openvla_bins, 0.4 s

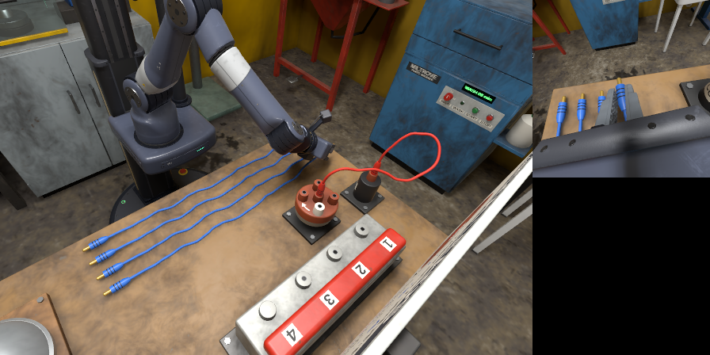R 178 -89 896, 59 3 80, 69 49 -53, 14. Base. Camera 661, 7 -66 -74

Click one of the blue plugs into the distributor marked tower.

117 120 96 87 132 88 1 128 128 128
